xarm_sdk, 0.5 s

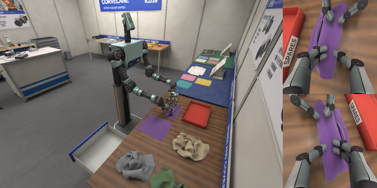R 584 -45 839, 30 56 -77, 95 -18 24, 13, tips 0 -16 146, 12 15 147, -12 15 147. L 581 63 839, 29 -52 -81, -96 -16 -24, 13, tips 0 16 145, 12 -14 146, -12 -15 147. Base. Camera 903 -1057 1716, -46 70 -55, 84 54 -2
right.set_servo_cartesian([583.9, -45.1, 839.2, 162.4, -36.2, 89.8])
right.set_gripper_position(90)
right.move_thumb(0.0, -15.7, 145.5)
right.move_index(11.5, 14.6, 146.5)
right.move_middle(-11.5, 14.7, 146.6)
left.set_servo_cartesian([581.5, 63.1, 838.9, -163.5, -32.9, -89.7])
left.set_gripper_position(88)
left.move_thumb(0.0, 15.7, 145.3)
left.move_index(11.5, -14.1, 146.5)
left.move_middle(-11.5, -14.6, 146.8)
base.move(0.0, 0.0, 0.0)

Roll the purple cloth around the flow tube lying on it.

right.set_servo_cartesian([584.1, -45.2, 848.0, 162.4, -36.2, 89.8])
right.set_gripper_position(89)
right.move_thumb(0.0, -16.1, 145.9)
right.move_index(11.5, 14.2, 146.3)
right.move_middle(-11.5, 14.9, 146.8)
left.set_servo_cartesian([581.8, 62.9, 847.7, -163.5, -32.9, -89.7])
left.set_gripper_position(86)
left.move_thumb(0.0, 15.8, 145.2)
left.move_index(11.5, -14.5, 147.2)
left.move_middle(-11.5, -14.5, 146.1)
base.move(-0.1, 0.0, 0.0)
